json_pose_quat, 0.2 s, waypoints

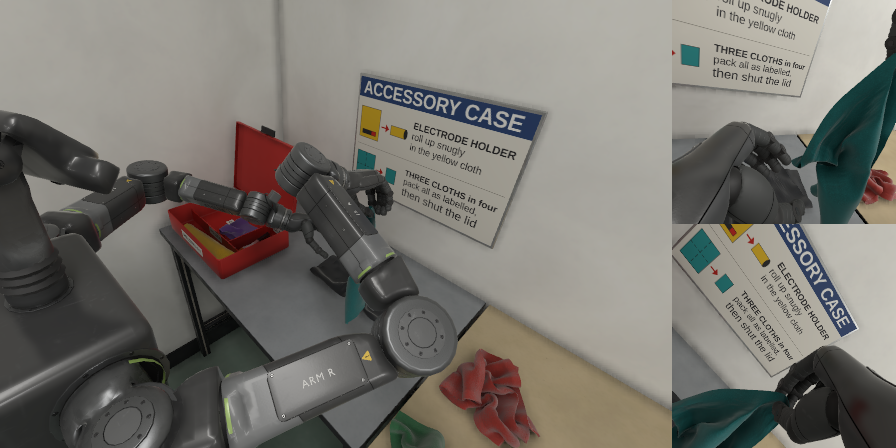R 543 -139 1197, 38 -28 -88, 92 7 38, 0, tips 16 43 122, 21 56 124, 4 55 124, -13 53 122, -28 55 109. L 545 -33 1037, -1 -82 -57, -98 13 -17, 40, tips 15 -20 124, 21 -75 125, 4 -74 126, -13 -75 121, -28 -77 109. Base. Camera 32 -470 1559, 64 54 -55, 67 -74 5
{"right": {"position": [0.543, -0.139, 1.197], "rotation": [0.241, 0.681, 0.690, 0.036], "gripper": 0.000, "thumb": [0.016, 0.043, 0.122], "index": [0.021, 0.056, 0.124], "middle": [0.004, 0.055, 0.124], "ring": [-0.013, 0.053, 0.122], "little": [-0.028, 0.055, 0.109]}, "left": {"position": [0.545, -0.033, 1.037], "rotation": [0.293, 0.555, -0.691, 0.358], "gripper": 0.040, "thumb": [0.015, -0.020, 0.124], "index": [0.021, -0.075, 0.125], "middle": [0.004, -0.074, 0.126], "ring": [-0.013, -0.075, 0.121], "little": [-0.028, -0.077, 0.109]}, "base": [0.000, 0.000, 0.000]}

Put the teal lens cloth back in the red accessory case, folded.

{"right": {"position": [0.543, -0.139, 1.198], "thumb": [0.017, 0.055, 0.117], "index": [0.021, 0.049, 0.121], "middle": [0.004, 0.053, 0.123]}, "left": {"position": [0.545, -0.012, 1.051], "gripper": 0.042, "thumb": [0.015, -0.019, 0.124], "middle": [0.004, -0.075, 0.126], "ring": [-0.012, -0.076, 0.121], "little": [-0.028, -0.078, 0.109]}}
